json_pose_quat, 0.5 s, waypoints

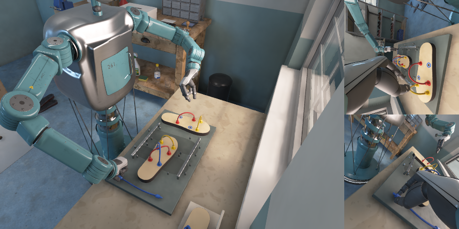R 407 -377 34, -2 0 -100, 0 100 0, 0, tips 15 36 124, 16 58 126, 6 44 65. L 506 97 163, 53 -22 -82, 38 93 -1, 9, tips 15 -30 124, 16 -64 126, 7 -44 74. Base. Camera 806 -745 817, -33 68 -65, 89 46 3
{"right": {"position": [0.407, -0.377, 0.034], "rotation": [0.008, 0.000, -1.000, -0.001], "gripper": 0.000, "thumb": [0.015, 0.036, 0.124], "index": [0.016, 0.058, 0.126], "middle": [0.006, 0.044, 0.065]}, "left": {"position": [0.506, 0.097, 0.163], "rotation": [0.295, 0.181, 0.936, -0.061], "gripper": 0.009, "thumb": [0.015, -0.030, 0.124], "index": [0.016, -0.064, 0.126], "middle": [0.007, -0.044, 0.074]}, "base": [0.000, 0.000, 0.000]}

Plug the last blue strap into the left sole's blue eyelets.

{"right": {"position": [0.407, -0.377, 0.074], "rotation": [0.008, 0.000, -1.000, 0.000], "thumb": [0.015, 0.044, 0.122], "index": [0.017, 0.049, 0.123], "middle": [0.006, 0.045, 0.063]}, "left": {"position": [0.505, 0.097, 0.164], "thumb": [0.015, -0.029, 0.124], "index": [0.015, -0.065, 0.125], "middle": [0.007, -0.043, 0.074]}, "base": [0.000, -0.001, 0.000]}
